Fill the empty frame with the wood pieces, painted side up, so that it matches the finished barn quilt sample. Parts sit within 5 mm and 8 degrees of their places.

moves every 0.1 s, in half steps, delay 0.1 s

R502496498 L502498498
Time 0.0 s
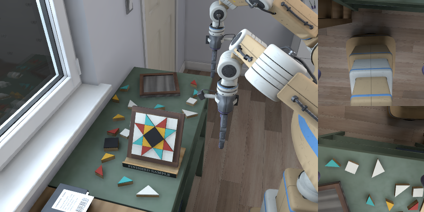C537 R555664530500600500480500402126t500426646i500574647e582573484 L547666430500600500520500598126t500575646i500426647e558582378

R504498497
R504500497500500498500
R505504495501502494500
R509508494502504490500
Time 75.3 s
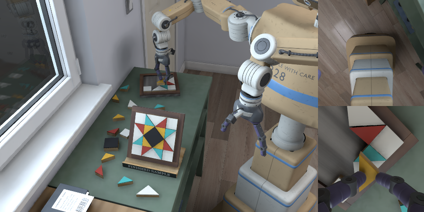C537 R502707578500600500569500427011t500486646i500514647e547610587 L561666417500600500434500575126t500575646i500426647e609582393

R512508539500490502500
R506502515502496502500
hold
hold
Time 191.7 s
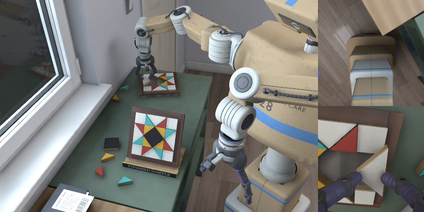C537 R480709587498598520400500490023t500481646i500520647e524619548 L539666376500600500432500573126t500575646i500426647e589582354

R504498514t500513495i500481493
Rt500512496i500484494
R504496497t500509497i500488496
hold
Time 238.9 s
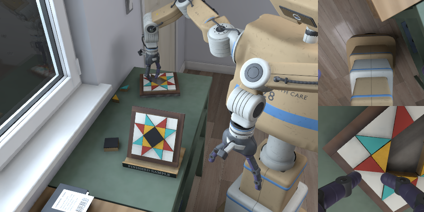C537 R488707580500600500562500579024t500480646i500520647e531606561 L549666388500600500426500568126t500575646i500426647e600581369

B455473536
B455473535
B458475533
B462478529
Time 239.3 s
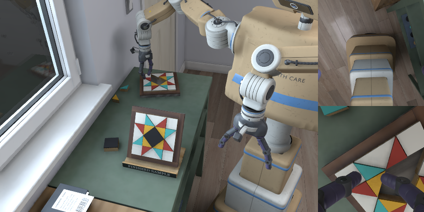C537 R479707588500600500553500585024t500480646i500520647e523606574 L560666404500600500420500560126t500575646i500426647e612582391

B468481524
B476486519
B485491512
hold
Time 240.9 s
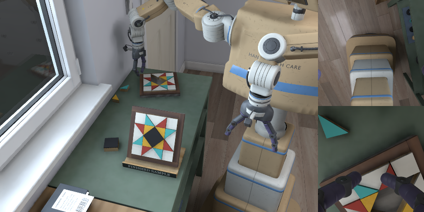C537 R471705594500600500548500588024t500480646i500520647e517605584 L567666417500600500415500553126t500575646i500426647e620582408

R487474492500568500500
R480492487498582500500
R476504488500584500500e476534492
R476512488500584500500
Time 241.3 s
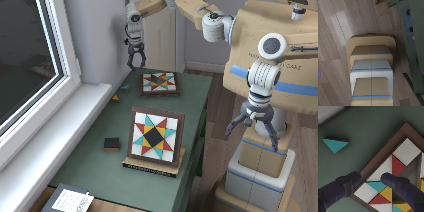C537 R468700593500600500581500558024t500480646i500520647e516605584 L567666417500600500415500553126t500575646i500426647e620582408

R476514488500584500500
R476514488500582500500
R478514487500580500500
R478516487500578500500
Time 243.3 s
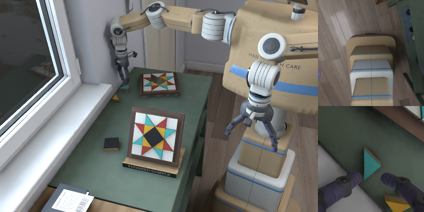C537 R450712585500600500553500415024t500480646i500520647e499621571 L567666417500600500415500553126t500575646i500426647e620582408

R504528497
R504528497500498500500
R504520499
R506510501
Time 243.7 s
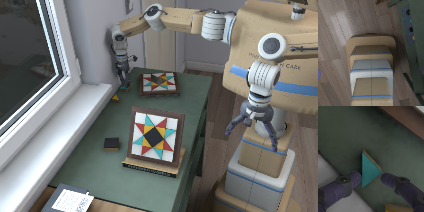C537 R450719584500600500555500416024t500480646i500520647e497623569 L567666417500600500415500553126t500575646i500426647e620582408

R506502499
hold
hold
hold
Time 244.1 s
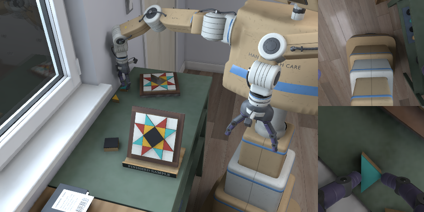C537 R450721584500600500555500416024t500480646i500520647e497624568 L567666417500600500415500553126t500575646i500426647e621581408

hold
Rt500504500i500495500
hold
Rt500504500i500495500
Rt500502499i500495498
Rt500504498i500492497
Rt500506498i500490496
Rt500506498i500491497
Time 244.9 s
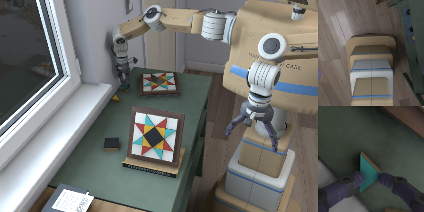C537 R450721584500600500555500416015t500484645i500516646e497624568 L567666417500600500415500553126t500575646i500426647e620582408

Rt500506499i500491497
Rt500506498i500489496e498492498
R506494499t500507498i500488496
R506488499t500507497i500486495
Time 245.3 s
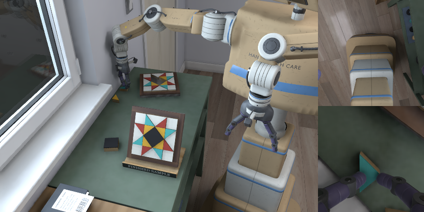C537 R451721585500600500555500416012t500486645i500515646e497622568 L567666417500600500415500553126t500575646i500426647e620582408

R504476499t500509496i500485494
R506464499500504500500
R508454499500508500500t500511496i500483493
R519452505500520500500t500512495i500482492
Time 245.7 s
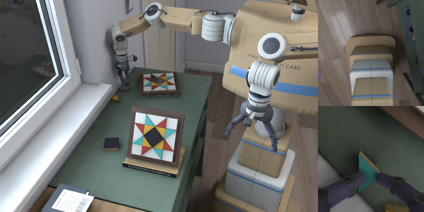C537 R450717585500600500554500416012t500485645i500514646e498621570 L567666417500600500415500553126t500575646i500426647e621582408

R535450515500540500500
R557456526498560500500t500514494i500480490e554480548
R576470535498576500500e567470554
R585482541500586500500t500515493i500478489e570468548
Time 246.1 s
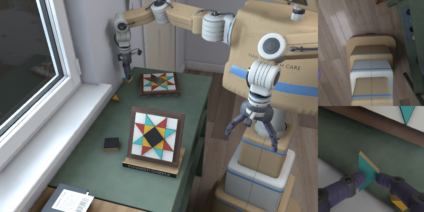C537 R457707588500600500529500404012t500485645i500513646e506617578 L567666417500600500415500553126t500575646i500426647e621582408

R588488543500590500500e571478541
R588498543498586498500e571496538
R588508543498582498500e567502530
R577514539498566500500e558504521
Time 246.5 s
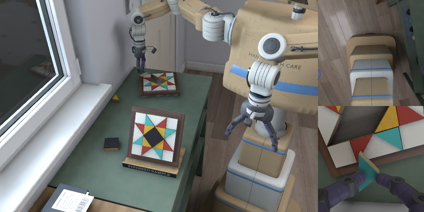C537 R475705597500600501464500407012t500485645i500513646e524612589 L567666417500600500415500553126t500575646i500426647e620581408

R559514529498546500500e545510515
R537510516500526500500
R517504507
R506498501500502498500
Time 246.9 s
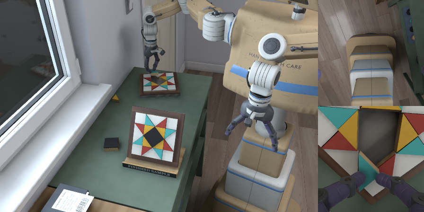C537 R487709604499600500433500426012t500485645i500513646e534614592 L567666417500600500415500553126t500575646i500426647e620582408

hold
hold
R500502500
R500506498500502502500
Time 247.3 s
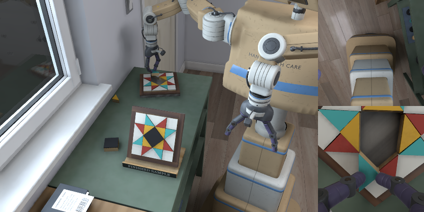C537 R488709604500600500432500427012t500485645i500513646e534614592 L567666417500600500415500553126t500575646i500426647e620582408

R499512496
R502514498
R502514502
R501514504
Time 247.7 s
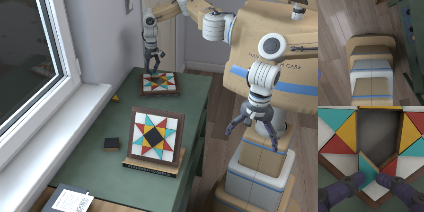C537 R487712603500600500431500427012t500485645i500513646e534616592 L567666417500600500415500553126t500575646i500426647e620582408

R499512506
R499508508
R499504506
R501502504
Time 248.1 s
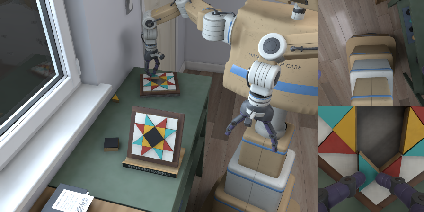C537 R487715605500600500432500427012t500485645i500513646e532618592 L567666417500600500415500553126t500575646i500426647e620582408

R502500502
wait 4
R502498500
hold
hold
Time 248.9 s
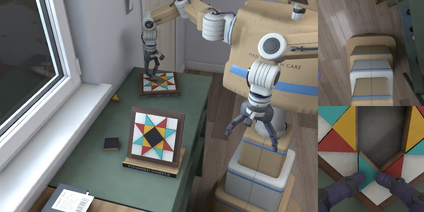C537 R486716605500600500432500427012t500485645i500513646e532618592 L567666417500600500415500553126t500575646i500426647e620582408

hold
Rt500514494i500480490
Rt500506497i500490495
Rt500498500i500502500
Rt500495501i500506501
Rt500494501i500508502
Rt500496501i500506501
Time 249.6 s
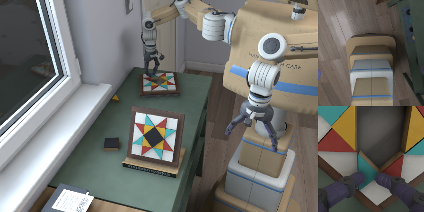C537 R486716605500600500432500427014t500483645i500514646e531618591 L567666417500600500415500553126t500575646i500426647e620582408

hold
hold
hold
R502496502
R502482502
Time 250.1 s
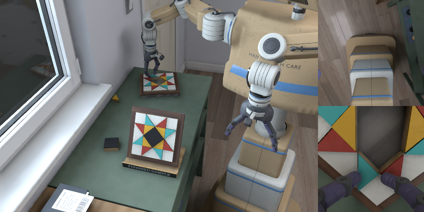C537 R486716605500600500432500427024t500479646i500520647e532618592 L567666417500600500415500553126t500575646i500426647e620582408

R502460500
R489436492
R464418479e468448487
R451428471e454454481
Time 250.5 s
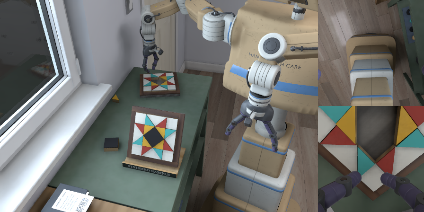C537 R484706604499600500431500427024t500479646i500520647e532613592 L567666417500600500415500553126t500575646i500426647e620582408

R455460473e454478481
R469484483
R489494494
hold
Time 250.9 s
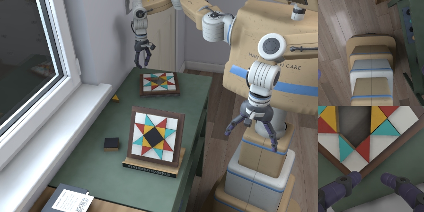C537 R475699599500600500432500427024t500479646i500520647e524607588 L567666417500600500415500553126t500575646i500426647e620582408

hold
hold
R502502500 L502502500
R502516500e489504492 L502516502e494522503
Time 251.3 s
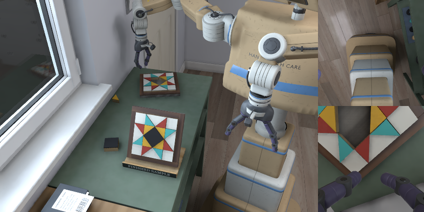C537 R475699599500600500432500427024t500479646i500520647e524607588 L567666417500600500415500553126t500575646i500426647e620582408

R502530502e486512490 L504532501e496540501
R504540501e488522490 L504542499e496548501
R504540499e488526490 L504542499e494548501
R504536499e490526489 L504536501e496544503
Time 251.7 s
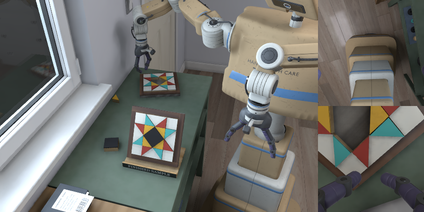C537 R475707599500600500432500427024t500479646i500520647e523609587 L567674417500600500415500553126t500575646i500426647e620589408

R502518500e491512491 L504518501e496526503
Re491498493
L502498502
hold
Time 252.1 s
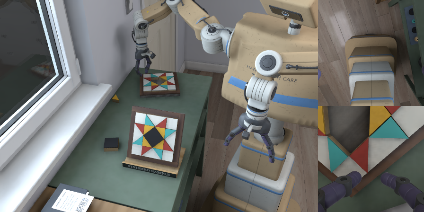C537 R475710599500600500432500427024t500479646i500520647e522611585 L567678417500600500415500553126t500575646i500426647e620595407

hold
hold
R502472498502494502500t500506500i500495500
R494450491505484507500
R472456466513462520500t500506500i500495500
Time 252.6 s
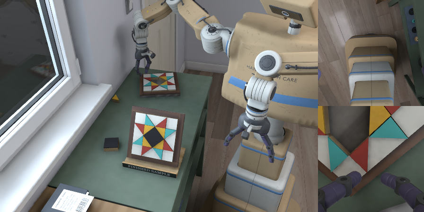C537 R475709599499600501433500426023t500480646i500520647e522610585 L567678417500600500415500553126t500575646i500426647e620595407

R446474440519438533500t500501500i500498500
R431494424519428542500t500506498i500493498
R422510415513424546500t500501500i500497500
R418522414506424550500t500506498i500492497
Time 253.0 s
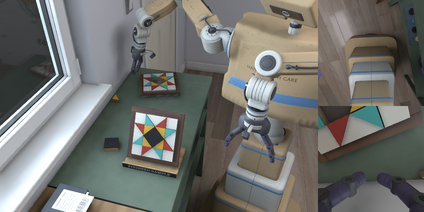C537 R464703588476597508467500406012t500486646i500515646e528605586 L567678417500600500415500553126t500575646i500426647e620595407

R420528415500426549500t500499501i500501501
R423534421495430545500i500501501e492580513
R428536428492438540500t500497501
R443528444492454530500
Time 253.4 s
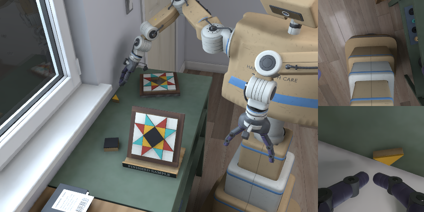C537 R445709569446583487521499402006t500488646i500511646e528617589 L567678417500600500415500553126t500575646i500426647e620595407

R464518463495472519500
R485508482495488509500
R497500494
hold
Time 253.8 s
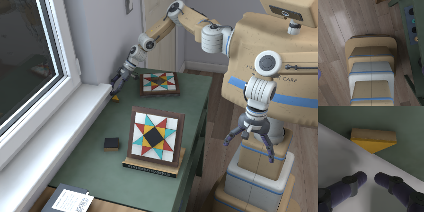C537 R436714560439573470544500410009t500487646i500512647e523626588 L567678417500600500415500553126t500575646i500426647e620595407

R502498502500500502500
hold
hold
R504502499
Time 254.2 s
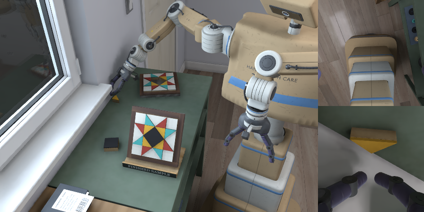C537 R436714560439573470544500410009t500487646i500512647e523627588 L567678417500600500415500553126t500575646i500426647e620595407

R504510499
R502520500
R504530501
R504532499
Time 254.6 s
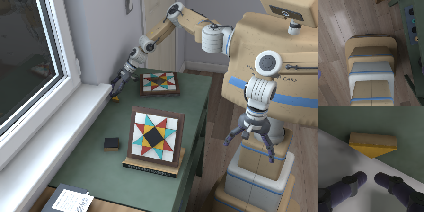C537 R436717560439573470544500410009t500487646i500512647e522629588 L567678417500600500415500553126t500575646i500426647e620595407

R502528500
R504518501
R504510501
R509504503
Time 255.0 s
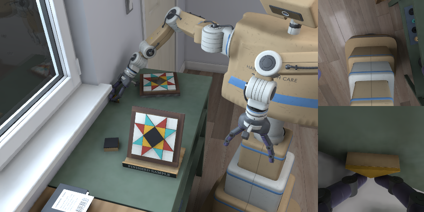C537 R436723560439573470544500410009t500487646i500512647e521633587 L567678417500600500415500553126t500575646i500426647e620595407

R513498506
R522496511
R528496514
R532496513
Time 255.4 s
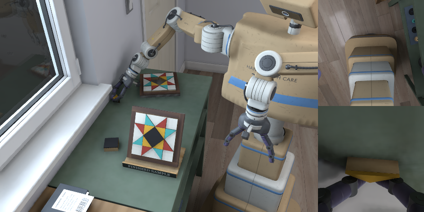C537 R438724561439573470544500410009t500487646i500512647e522633588 L567678417500600500415500553126t500575646i500426647e620595407

R530496513
R530496513
R528496514
R517490507
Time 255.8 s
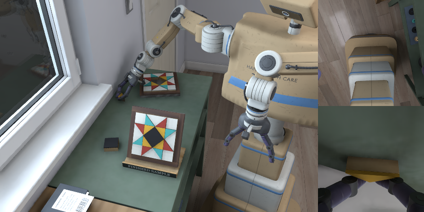C537 R445724564438573470544500410009t500487646i500512647e527632590 L567678417500600500415500553126t500575646i500426647e620595407

R504484501
R500472498
R500460498
R504456501
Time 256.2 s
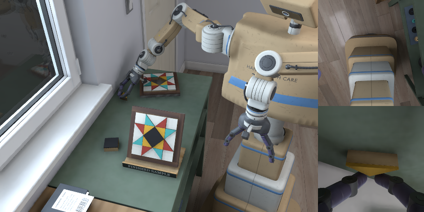C537 R446721565438573470544500410009t500487646i500512647e529629590 L567678417500600500415500553126t500575646i500426647e620595407

R509460503
R507474503
R502488502
hold
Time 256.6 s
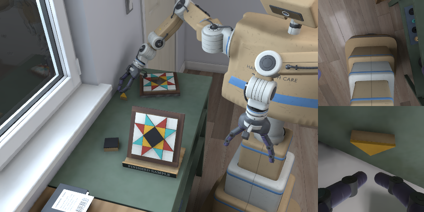C537 R447714565439573470544500410009t500487646i500512647e531623591 L567678417500600500415500553126t500575646i500426647e620595407

hold
R502472502501506496500t500495500i500506500
R503448508503518491500t500493500i500508500e506458497
R500442526505544479500e492444489
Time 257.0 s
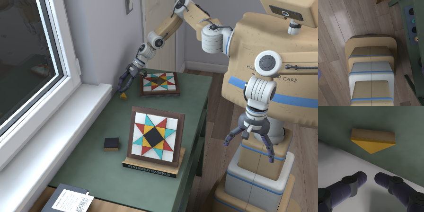C537 R446712565439574471542500409011t500486646i500513647e531621591 L567678417500600500415500553126t500575646i500426647e620595407

R496452541507568467500e464442477
R500460536504580461500
R504470524500584462500
R507482507494584462500
